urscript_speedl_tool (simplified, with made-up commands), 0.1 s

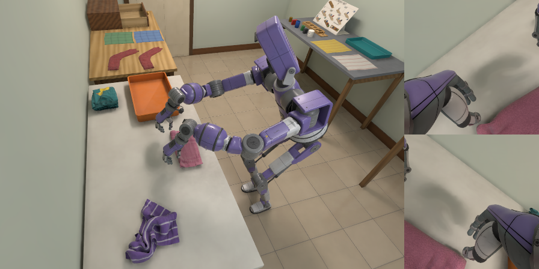R -154 962 982, 16 99 5, -94 17 -28, 25, tips 15 27 124, 21 67 125, 4 67 125, -12 68 122. L -94 962 777, 16 99 5, 95 -17 28, 25, tips 15 -26 125, 21 -66 125, 4 -67 126, -13 -67 122. Base. Camera 1034, 4 71 70, 100 -5 0

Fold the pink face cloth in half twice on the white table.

right: speedl(in_tool([0.000, 0.000, 0.000, 0.00, 0.00, 0.00]), a=5)
right: rq_move(178)
right: set_thumb([0.000, -0.031, 0.000])
right: set_index([0.002, 0.024, -0.002])
right: set_middle([0.001, 0.034, 0.001])
right: set_ring([0.000, 0.029, 0.000])
left: speedl(in_tool([0.000, 0.000, 0.000, 0.00, 0.00, 0.00]), a=5)
left: rq_move(181)
left: set_thumb([0.002, 0.017, 0.000])
left: set_index([0.001, -0.021, -0.002])
left: set_middle([0.000, -0.021, 0.000])
left: set_ring([0.001, -0.032, 0.000])
set_base([0.000, 0.000, 0.00])
